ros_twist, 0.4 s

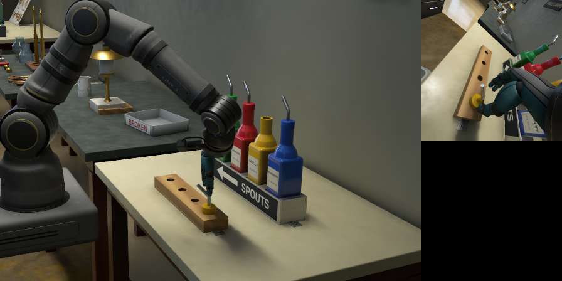R 413 -131 92, 0 0 -100, 35 94 0, 44, tips 13 11 104, 17 68 105, 4 67 106. Base. Camera -135 -1266 576, 42 86 -29, 90 -43 2

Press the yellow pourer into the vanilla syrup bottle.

twist: {linear: {x: 0.001, y: 0.002, z: -0.084}, angular: {x: 0.00, y: 0.00, z: 0.00}}
gripper: {position: 0.044}
thumb: {thumb_x: 0.000, thumb_y: 0.000, thumb_z: 0.000}
index: {index_x: 0.000, index_y: 0.000, index_z: 0.000}
middle: {middle_x: 0.000, middle_y: 0.000, middle_z: 0.000}
cmd_vel: {linear: {x: 0.000, y: 0.000}, angular: {z: 0.000}}
